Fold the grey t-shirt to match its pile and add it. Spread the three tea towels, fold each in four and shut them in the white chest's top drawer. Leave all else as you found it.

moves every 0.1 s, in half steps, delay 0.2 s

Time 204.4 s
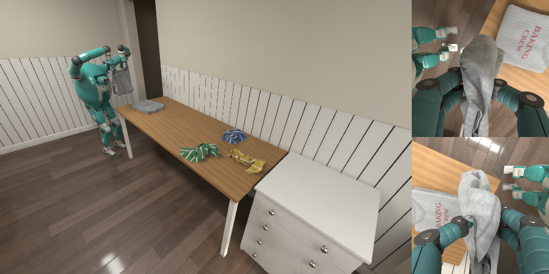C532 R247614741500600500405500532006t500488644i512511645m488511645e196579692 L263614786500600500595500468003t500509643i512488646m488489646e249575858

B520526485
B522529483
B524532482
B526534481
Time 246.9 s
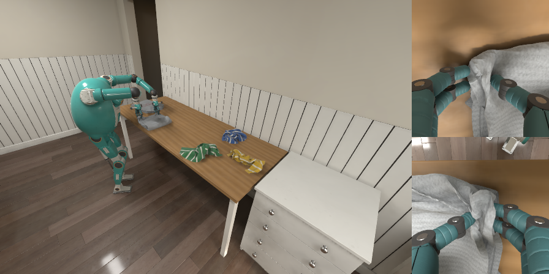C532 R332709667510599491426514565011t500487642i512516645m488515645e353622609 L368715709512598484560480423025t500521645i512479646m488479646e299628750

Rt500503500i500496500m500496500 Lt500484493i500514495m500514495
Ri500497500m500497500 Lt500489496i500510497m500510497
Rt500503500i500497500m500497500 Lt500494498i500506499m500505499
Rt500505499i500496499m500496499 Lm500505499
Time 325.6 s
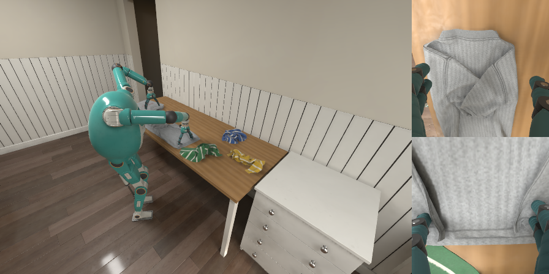C532 R463717577500600501570500572126t500425646i512574647m488574646e448629509 L365681677500600501576500566126t500576646i512427646m488426646e302586659

R499502498 L502500499500502500500t500499500i500501500m500501500
R499498498 L513500495500506500500
R502492499t500500499 L528500488500510500500t500497500i500502500m500502500
R502484499i500499500 L540502481500516500500t500496501i500503501m500503501
R500478500t500499500 L549502477499520498500t500499500i500502500m500503500
R500476500i500501499m500501500 L556502473499522498500t500497501i500503501m500503501
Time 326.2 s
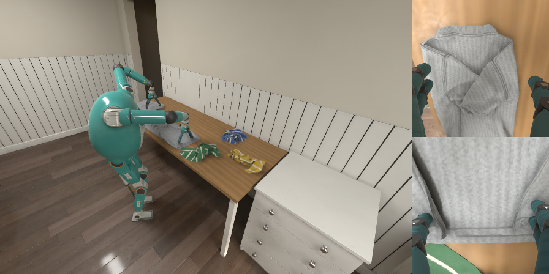C532 R463715577500600500570500572126t500426645i512573647m488574647e448628508 L370681675500600501580500560126t500572646i512429647m488428647e305587662

R500476500 L559504471500524500500t500490503i500508502m500508502
R500476500 L561504470500526500500t500497499i500502499m500502499
R500476500m500499500 L561504470500526500500t500501500i500499500m500501500
R500478500m500499500 L559504471500524500500t500492501i500507501m500507501
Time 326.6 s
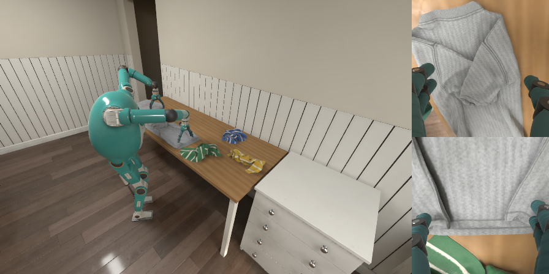C532 R463710577500600500570500572126t500425646i512574646m488575646e449625507 L383681669500600500590500544114t500566648i512435648m488435648e314592669

R500480500 L559506471500524500500t500498498i500503499m500503499
R500480500 L559506471500526500500t500499498i500502499m500502499
R500482500500498500500t500501500i500499500 L559506471500526500500t500502498i500497499m500497499
R496484500500488500500t500504501i500496501m500497501 L557506472499526498500t500494501i500504501m500504501
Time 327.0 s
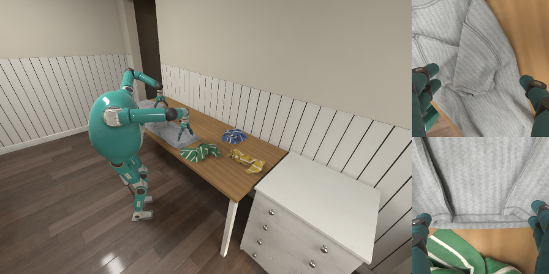C532 R463705577500600500570500572126t500425646i512574646m488573647e449622506 L396682663500600501596500526109t500564646i512438647m488438647e326598675

R493484500500476500500t500502500i500497500m500498500 L557506472499526498500t500499500i500501500m500500499
R486484499500468500500t500504501i500496501m500496501e499484498 L559506471500526500500t500497500i500503500m500503500
R478486499498464501500t500501499i500499499m500499499 L559508471500526500500t500503499i500498499m500498499e570524506
R471486498498464501500t500504501i500497501m500497501 L559508471500526500500t500502499
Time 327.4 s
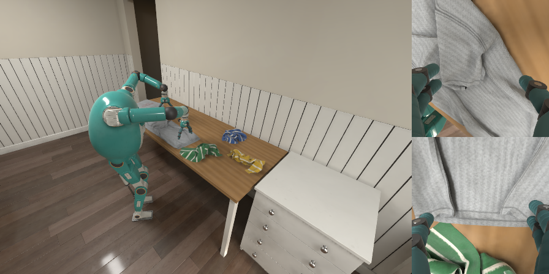C532 R462701576500600500558500582125t500428646i512570647m488571647e449619505 L409684656500600500600500507106t500562646i512439647m488439647e339605678

R466488497500464500500t500500499i500499499m500499499 L559508471500526500500
R461484497500464500500t500503501i500497501m500497501 L558508469500526500500
R455486498500464500500t500509502i500492502m500492502 L556508470500526500500
R453488499500464500500t500501500i500499500m500499500 L556510473502526499500
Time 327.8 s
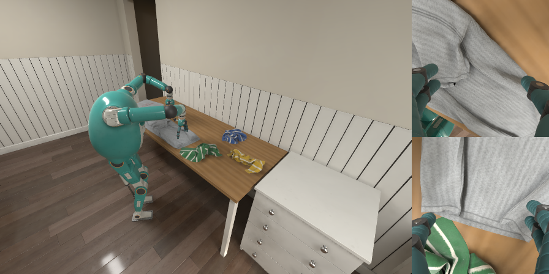C532 R454698576500600500533500594120t500431646i512568647m488568647e449616504 L421685650500600500599500487109t500564645i512437647m488438646e354610678

R452490497498464501500t500506501i500495501m500495501 L556512473502526499500
R451492498498466501500t500497498i500502498m500502498 L553512472499526498500
R449492499500466500500t500502500i500499500m500499500e499486505 L551510473499526498500
R452494500500464500500t500511501i500492501m500492501e497486506 L548512475500526500500
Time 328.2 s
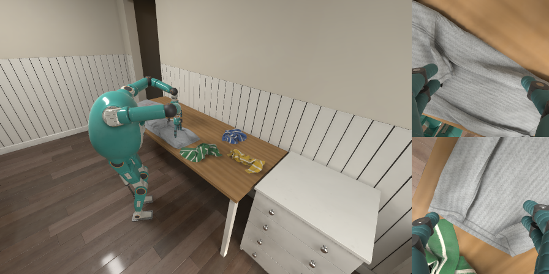C532 R444696575500600500507500600110t500436647i512563648m488564648e449614504 L434688644500600500595500468110t500564645i512437647m488438646e367615676

R456496500498464501500t500500499i500501500m500501500e498494508 L545514474500524500500
R457500502499464503500t500508501i500494501m500494501e497498511 L545514474502522499500
R455504503499464503500t500494498i500503498m500503498 L542516476502518499500
R452506505500464500500t500502500i500499500m500499500 L542516476499516498500
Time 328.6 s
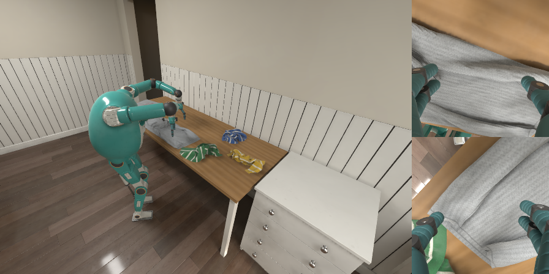C532 R435695575501600499483501599104t500440647i512561648m488561648e449612505 L443690639500600500588500453110t500564645i512437647m488438646e375618673

R450510506500464500500t500494498i500504498m500503498 L541520474500516500500
R450516506500464500500i500503499m500502499 L541524474500516500500
R452520505500464500500 L538524478500516500500
R457522506500464500500 L533528481500514500500
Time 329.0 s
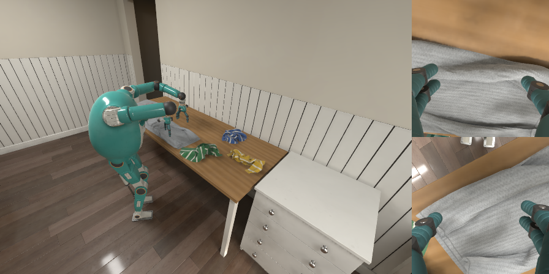C532 R423697576500600500454500589108t500437646i512562647m488562647e447614510 L453695632500600500580500440110t500564645i512437647m488438646e387623666

R463526508498464501500 L528530481501514497500
R473530509498470501500 L522536485501514497500
R482534508501476502500 L515540489500510500500
R492542507501486502500 L507546492500506500500
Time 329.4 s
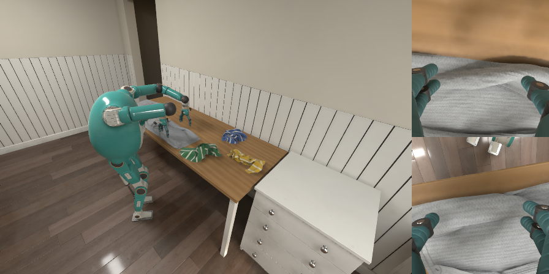C532 R415702578500600499433501574110t500436645i512563647m488563647e446617515 L459701629501600500573500432110t500564645i512437647m488438646e393628661

R497548506500496500500 L502550492
R501544506e494522513 L499544494
R500534504 L501534497
R501520502 L499518498
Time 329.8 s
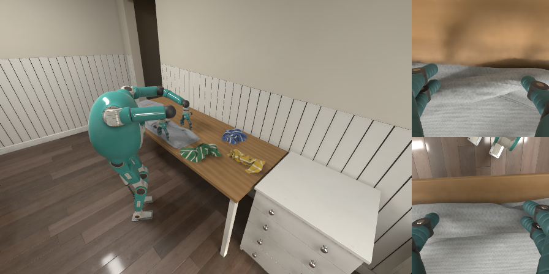C532 R414711579500600499428500570110t500436645i512563647m488563647e445622517 L460710627500600500571500430110t500564645i512437647m488438646e395632660

R500508500
L500500500
hold
hold
R502502503 L496502498
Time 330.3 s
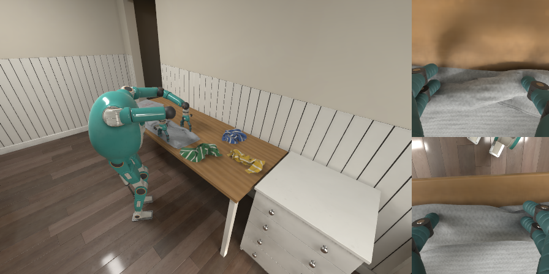C532 R414714580500600500428500570110t500436645i512563646m488563647e444625518 L460714627501600500571500430110t500564645i512437647m488438646e395634659

R504504507 L493506495
R507506508 L491508492
R509506508 L487508489501498502500
R511504512 L485506486
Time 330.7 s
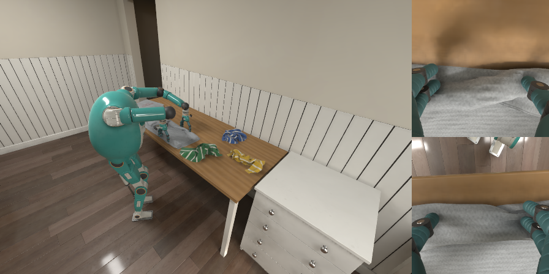C532 R415715581500600500428500570110t500436645i512563646m488563647e444625518 L459714626501600500571500430110t500564645i512437647m488438646e395635659

R513502515 L483504482
R515500519 L482502480
R518500520 L479500480
R517500518 L481500479
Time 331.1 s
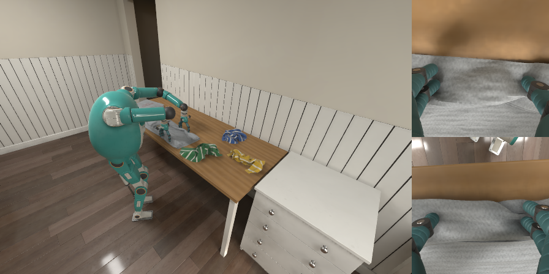C532 R417716583500600500428500570111t500436645i512563646m488563647e444626519 L455715622500600501572500430110t500564645i512437647m488438646e394635659

R515500514 L483500482
R510498510 L489500488
R506496506 L494496494
R504488500m500501500 L500488496
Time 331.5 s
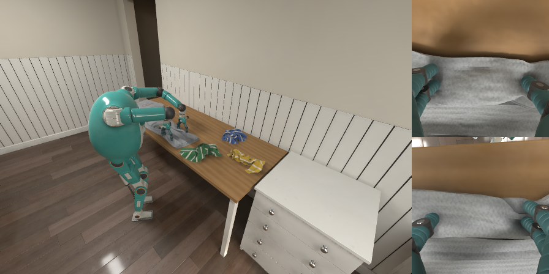C532 R421715587500600500428500570111t500436645i512563646m488563647e443627521 L451715618500600501572500430110t500564645i512437647m488438646e393635660

R504480495 L504480495
R506474494m500500501 L508474493e506480499
R508472493t500501500i500499500m500499500 L508470493t500499500i500501500m500501500
R508474493t500502500m500498500 L508474493
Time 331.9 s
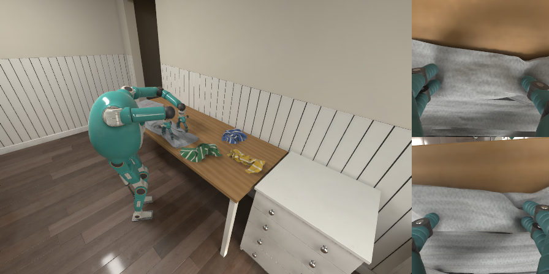C532 R422712587500600500428500570111t500435645i512563646m488564647e443626521 L452712617500600500572500430110t500564645i512437647m488438646e393634660

R507480492t500504500i500497500m500498500 L508480493t500497500i500503500m500502500
R507484492t500503501i500497501 L509484492t500496501m500503501
R508486491t500509501i500493501m500494501 L511484491t500498500m500503500
R508486491t500502500i500499500m500499500 L511486491t500497501i500503501m500504501
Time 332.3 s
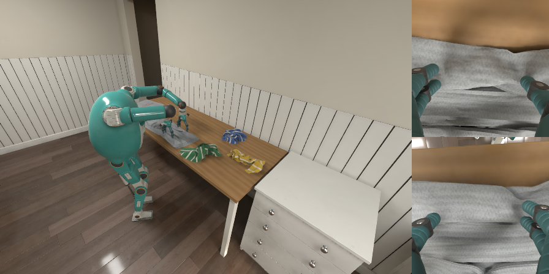C532 R424707585500600500428500570106t500438645i512561647m488562647e445622517 L453707616500600501572500431105t500561645i512439647m488439647e395630659

R509486488t500507501i500494501m500494501 L511486491t500488501i500510501m500510501
R509486488t500497499i500499499m500499499e505484485 L513488490t500497500i500504500m500503500
R511486487t500501499i500497499m500497499e505484485 L516488491i500501500m500501500
R510488485t500501499i500498499m500497499e506488483 L516488491t500491500i500508500m500508500
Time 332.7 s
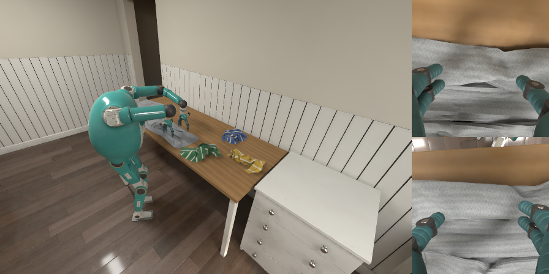C532 R425704583500600500428500570096t500444646i512557647m488558647e446620515 L456704614500600501572500430092t500554647i512445647m488446647e397629658

R511490482t500504500i500497500m500497500e507490480 L517488490t500499499i500503499m500503499
R513488483t500513501i500490501m500490501 L519488489t500500499i500499499m500499499
R512490481t500503500i500496500m500495500 L519490489498500501500t500496500i500503500m500504500
R512490481t500501500i500498500 L521490488t500500499i500502500m500501500
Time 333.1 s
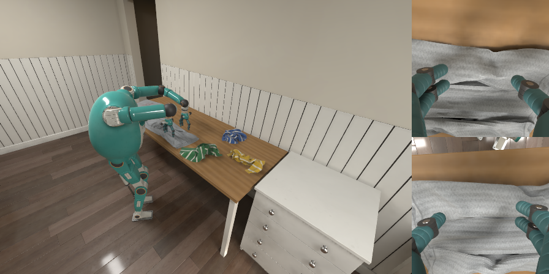C532 R428702579500600500428500570091t500446645i512553647m488554647e447617512 L459701612500600501572500430084t500551646i512450647m488450647e400629655

R511492480t500498500i500499500m500498500 L523490487t500497500i500505500m500505500
R513492479t500501500m500498500 L523492487t500488500i500511500m500511500
R515494478t500503500i500496500m500496500 L523494487t500496500i500504500m500503500
R517494477t500502500i500499500m500499500 L525494488t500502500i500501500m500501500
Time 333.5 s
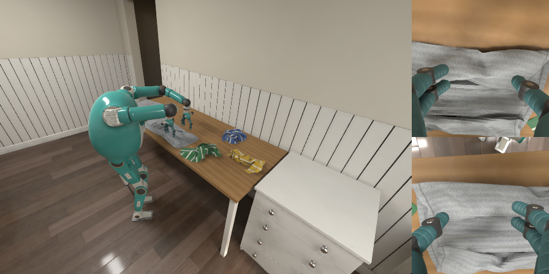C532 R431699575500600500428500570082t500449646i512548647m488548647e449615506 L465699609499600500572500430076t500548646i512454647m488454647e404628651

R514496476t500509500i500494500m500494500 L526494485t500499500i500504500m500504500
R514496476t500501500i500498500m500498500 L524496486t500501500i500500499m500500499
R513498479t500502500i500497500m500497500 L521498488t500498500i500502500m500502500
R510500485t500498500 L517500493t500499500i500499500m500499500
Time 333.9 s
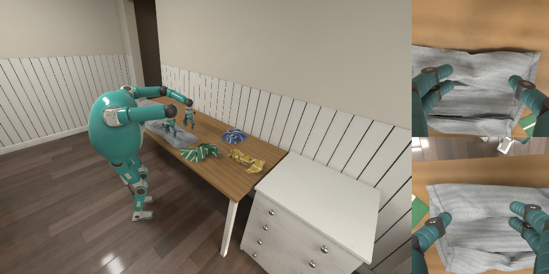C532 R434698569500600500428500570072t500455646i512544647m488544647e450614500 L470698606499600500572500431070t500545646i512458647m488458647e408628646

R507500489t500506500i500494500m500494500 L513500495
R505500493t500501500i500499500m500499500 L507500496m500499500
Rt500504500i500497500m500497500
Rt500499500i500502500m500502500
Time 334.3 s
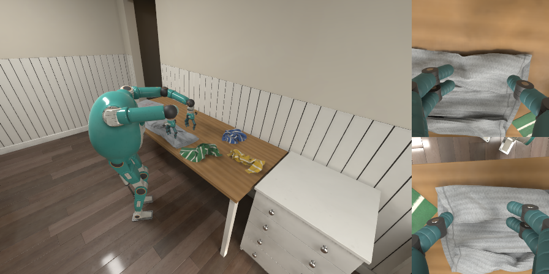C532 R436698567500600500428500570067t500457646i512541647m488541647e450614497 L473698605499600500572500430070t500545646i512457647m488458647e410629643

hold
E499500
E484502
E457504
E428506
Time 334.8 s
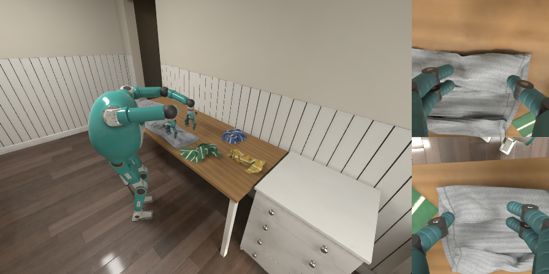C532 R436698567500600500428501570069t500456646i512543647m488543647e450614497 L473698605500600500572500430070t500544646i512457647m488457647e409629643

E414507
E423506
E450504
hold
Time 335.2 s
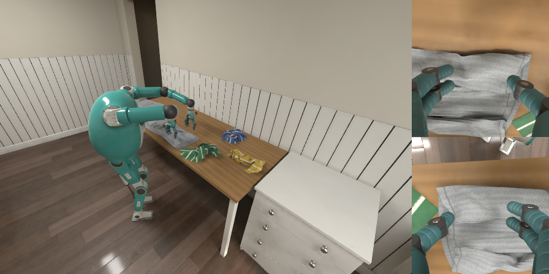C532 R436698567500600500428501570070t500456646i512543647m488543647e450614497 L473698605500600500572500430070t500544646i512457647m488457647e409629643

hold
hold
hold
hold
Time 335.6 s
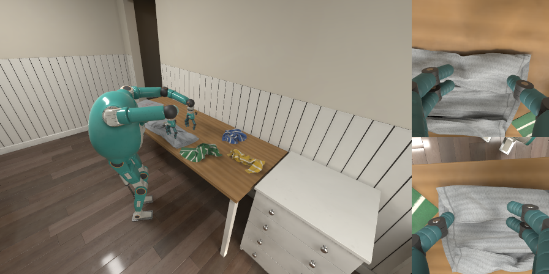C532 R436698567500600500428501570070t500456646i512543647m488543647e450614497 L473698605500600500572500430070t500544646i512457647m488457647e409629643

hold
R496500505t500497500i500503500m500503500 L495500504t500502500i500497500m500497500
R492500511t500496500i500505500m500505500 L488500506t500504500i500495500m500495500
R488500516t500494500i500506500m500506500 L484502508t500506500i500494500m500494500
R487502518502500501500 L480502510t500504500i500496500m500496500
R487502521t500493500i500507500m500507500 L479504512t500507500i500493500m500493500
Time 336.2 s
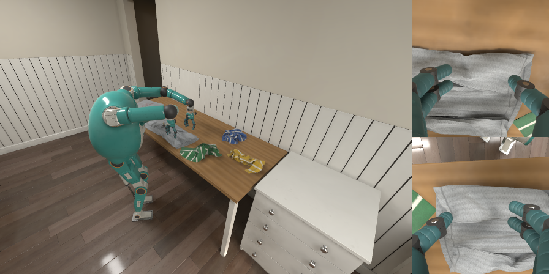C532 R435698568500600500428500570076t500453646i512546647m488546647e450614498 L471698605500600500572500431076t500547646i512454647m488454647e409628644

R487504521t500496500i500504500m500504500e495498524 L479504512t500503500i500496500m500497500
R486506519t500492500i500509500m500509500 L479506512t500509500i500491500m500491500
R487506518t500497500i500503500m500503500 L479506512t500503500i500498500m500497500
R489506519t500490500i500510500m500509500 L480506510t500510500i500491500m500490500
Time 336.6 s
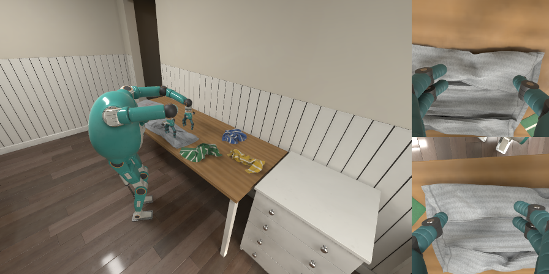C532 R431699573500600500428500570091t500446646i512553647m488553647e449615504 L466699608500600500572500431090t500554646i512447647m488447647e405628649

R490506517t500497499i500502499m500502499 L481508509t500502500i500498500m500498500
R489508515t500490499i500510499m500510499 L484510508501500498500t500509500i500490500m500491500
R492510514t500498499i500502499m500503499 L484510508t500502500i500497500m500498500
R492510514t500490500i500510500m500510500 L487508508t500510500i500490500m500490500
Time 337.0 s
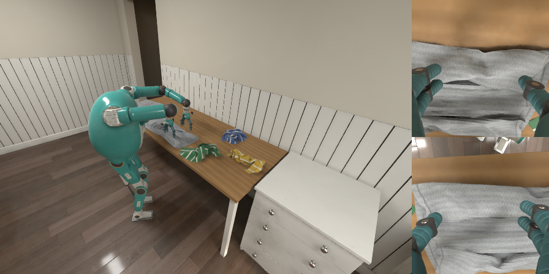C532 R429700577500600500428500570105t500438646i512560647m488560647e448616508 L462701610500600500572500431104t500561646i512440647m488440647e402629653

R493510512t500498500i500501500m500501500 L488510506t500502499i500498499m500497499
R495510511t500491500i500509500m500508500 L489512505t500510499i500491499m500490499
R496512509t500493500i500507500m500507500 L489512505i500493500
R496516509 L491514506i500493500m500494500
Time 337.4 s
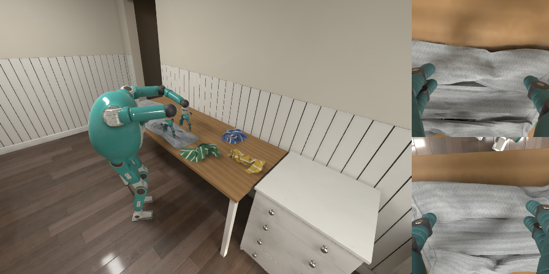C532 R427703579500600500428500570119t500431646i512568647m488567647e447618511 L459703612500600500572500430119t500569646i512433647m488432647e400629655

R496518509t500498500 L492518504t500502500
R499520509 L492522504
R500522507 L493524502
R499524504 L494524501
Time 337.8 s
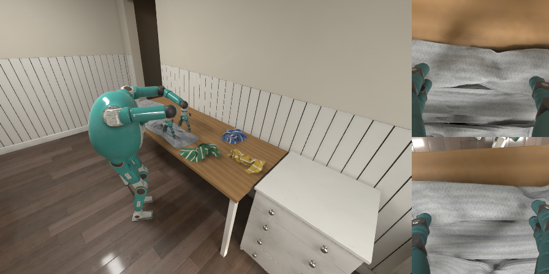C532 R427706581500600500428500570126t500425646i512574647m488574646e447620513 L458706612500600500572500430126t500575645i512426647m488426646e399631656

R498524503 L497522500
R499522502 L500520500
R500520500 L500522500
R500520500 L500520500
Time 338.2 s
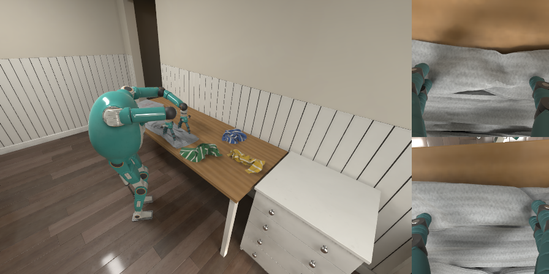C532 R426711582500600500428500570126t500425646i512574647m488574646e446624514 L457711613500600500572500430126t500575645i512426647m488426647e398633656

R500518500 L500518500
R500514500 L500514500
R500510500 L500510500
hold
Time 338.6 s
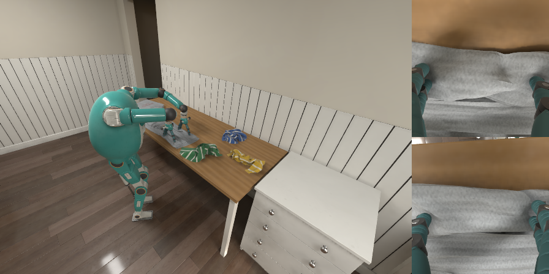C532 R426715582500600500428499570126t500425646i512574647m488574646e446627515 L457715613500600500572500430126t500575645i512426647m488426647e398635655

hold
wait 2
R500500497 L502502504
R496502495 L505502506
R493502492 L507500508
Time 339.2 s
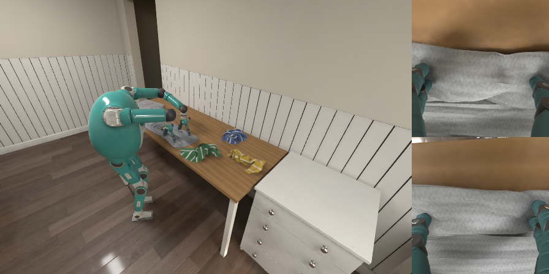C532 R426716582500600501428499570126t500425646i512574647m488574646e446627515 L457716613500600500572500430126t500575645i512426647m488426647e398636655

R491502491m500499501 L509500509
R490502490e501492498 L510500510
R490502490500498500500 L510502510
R493500490 L509502511
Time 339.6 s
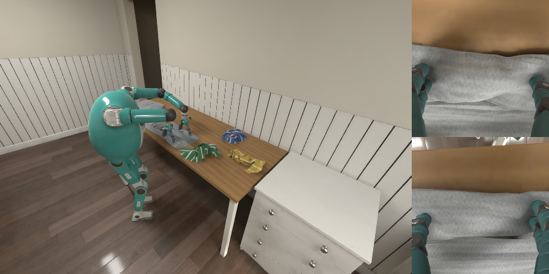C532 R425716580499600501428499570126t500425645i512574647m488574647e446627514 L458716615500600500572500430126t500575645i512426647m488426647e399636655

R493502490 L509502511
R494502491 L507500508
R495502494i500499500 L505500504
L503500502
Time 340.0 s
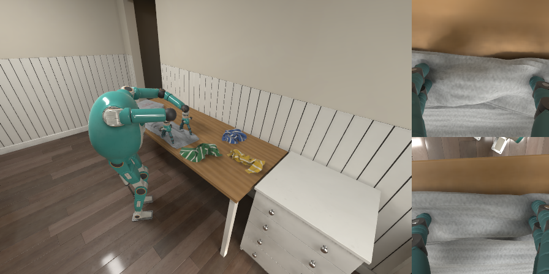C532 R423716578499600501428499569126t500425645i512574646m488574647e446626513 L460716617500600500572500430126t500575645i512426647m488426647e399636655

Rm500499500
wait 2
R500494500 L500494500
R500486500i500499501 L500486500
R500480500 L500478500
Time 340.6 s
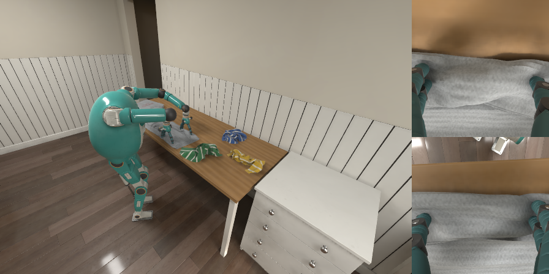C532 R423716578499600501428499569126t500425645i512574646m488574647e447626513 L461716617500600500572500430126t500575645i512426647m488426647e399636655

R500476500i500500501m500501500 L500474500
R499474502i500501500 L500472500
R499474502t500502500i500499500m500499500 L500474497t500498500i500501500m500501500
R502478501t500505502i500496501m500496501 L500478497t500495502i500504501m500504501
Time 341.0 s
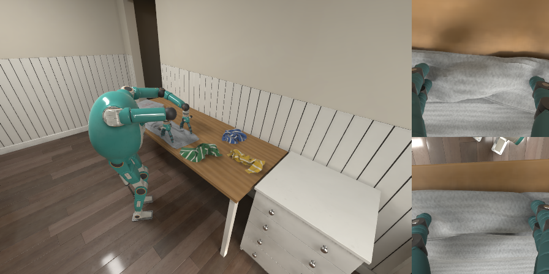C532 R423712578500600501428499569126t500425645i512574647m488574647e447623512 L461711617501600500572500430126t500575645i512426647m488426647e399633656

R504482498t500503500i500497500m500497500 L502482497t500496500i500503500m500503500
R505484496t500504499i500497499m500496499 L504484495t500496500i500504500m500504500
R508484493i500498499m500497499 L507484490t500497499i500503499m500504499
R511484488t500503499i500497499m500496499 L511486488t500497500i500504500m500504500
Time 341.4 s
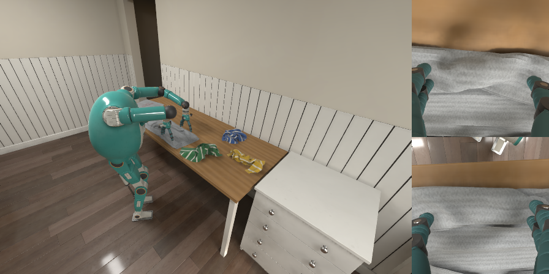C532 R423707578500600501428499569126t500428647i512571648m488571647e447621511 L461707617501600500572500430125t500571646i512429647m488429647e399632656

R515486483t500507500i500493500m500495500 L516486485t500493500i500507500m500504500
R517488483498500499500t500504500i500496500m500495500 L519486481t500497500i500504500m500505500
R520488480t500507500i500493500m500495500 L520486480t500494500i500507500m500508500
R523488479t500507500i500496500m500495500 L521488478t500493500i500504500m500504500
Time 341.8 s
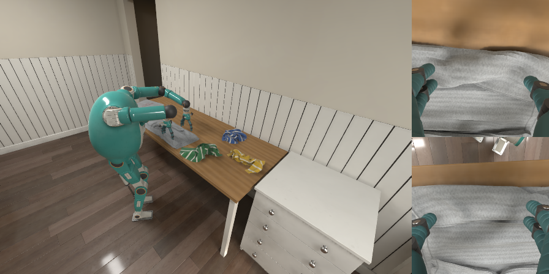C532 R425704575500600501428499569116t500433645i512566647m488566647e448619508 L463704614500600500572500430115t500566646i512434647m488434647e401631654

R524488478t500508500i500493500m500491500 L522490477t500491500i500507500m500507500
R523490475t500507500i500496500m500495500e504484474 L523490475t500493500i500504500m500504500
R523492475500502500500t500507500i500492500m500492500 L523492475t500494500i500507500m500508500
R524492478t500506500i500491500 L523494475t500494500i500509500m500504500
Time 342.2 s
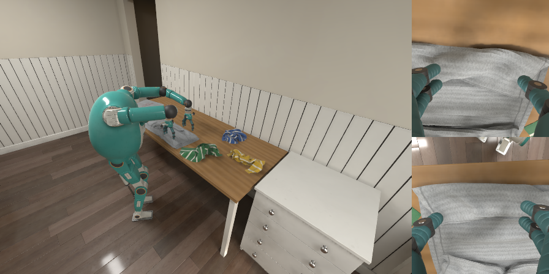C532 R431701570500600500428500569097t500443645i512558647m488557647e450615501 L468701609500600500572500430097t500557646i512442647m488442647e406630648

R525494476t500506500m500491500 L522496477499500502500t500494500i500507500m500508500
R525496476t500506500m500495500 L524494478t500494500m500505500
R521498478t500506500i500492500m500495500 L522496477t500494500i500507500m500508500
R520498480t500506500i500495500m500495500 L519500477t500494500i500509500m500505500
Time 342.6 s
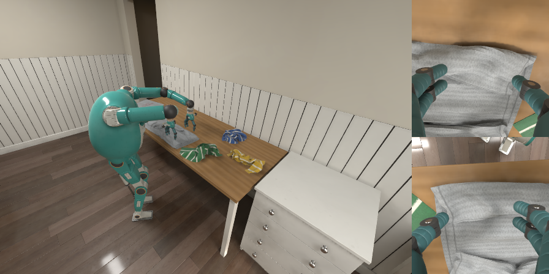C532 R435700566500600500428500570084t500450646i512550647m488550646e450614497 L473700604500600500572500430084t500550646i512450647m488448647e409630643

R519500481t500506500i500492500m500491500 L519502481t500494500m500508500
R519504481t500507500i500495500m500495500 L519502481t500494500m500505500
R519506481t500508500i500492500m500492500 L517506480t500494500i500505500m500508500
R519508481t500504500i500495500m500495500 L517508480i500505500m500505500
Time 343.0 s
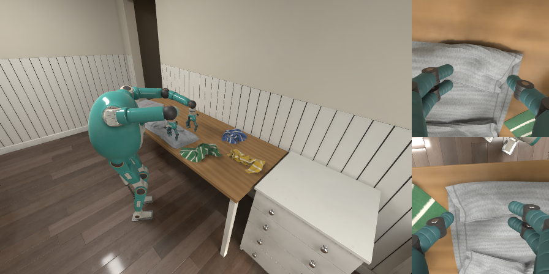C532 R440700561500600500428500570067t500458646i512542647m488542646e451614490 L478700599500600500572500430068t500543646i512459647m488457647e414630635

R519510481t500505500i500492500m500492500 L517510480t500495500i500508500m500508500
R517510483t500505500i500495500m500495500 L516510482t500495500i500505500m500505500
R515510486t500505500i500495500m500495500 L513510485t500494500i500505500m500505500
R513508489t500505500i500495500m500495500 L511508488t500494500i500506500m500505500
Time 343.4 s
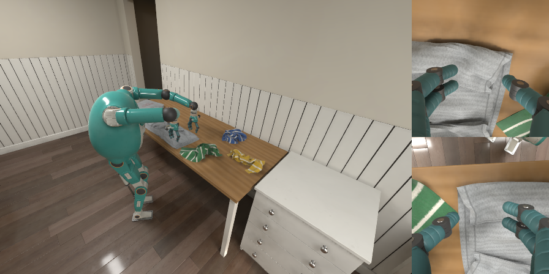C532 R444701557500600500428500570056t500463646i512536647m488536647e451615487 L481701595500600500572500430057t500537646i512464647m488463647e416631630

R509506491t500504500i500495500m500495500 L507506490m500505500
R504504495t500507499i500494499m500495499 L504504495t500493498i500506499m500505499
R501502498t500501500i500498500m500498500 Lt500498500i500502500m500503500
Lm500501500
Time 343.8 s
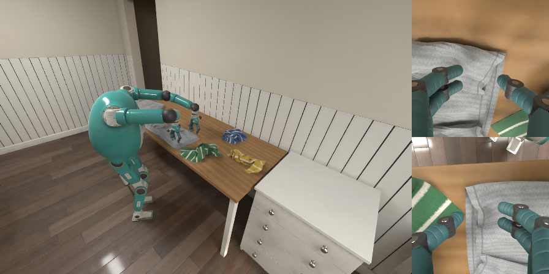C532 R447703555500600500428500570044t500470646i512530647m488530647e452616485 L483703593500600500572500431044t500531646i512470647m488469647e417632626

Lt500502500
R500500500498500499500 Lt500501500
R501504498497500498500 L504504498497502498500
R504508495497500498500t500501500i500499500 L508508496496502495500t500499500i500501500m500501500
R505514494496500495500m500499500 L512514494495502494500
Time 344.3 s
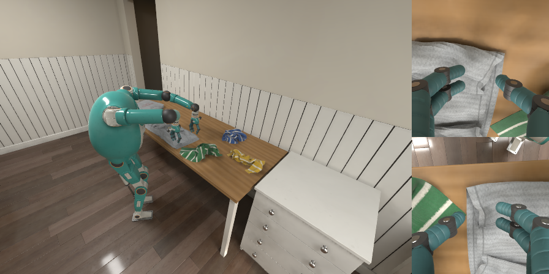C532 R447703554501600499428501570040t500471646i512528647m488528647e452616485 L483703592500600500572500430040t500529646i512472647m488472647e417633626

R506518492493500492500m500499500 L517518490493504492500
R504520491491500491500t500504499i500497499m500497499 L517522490493506492500t500496499i500504499m500503499
R507518490491500491500t500501500i500499500m500499500e500498517 L516520492494506491500t500499500i500501500m500501500
R506514492494500495500 L512514494495504494500
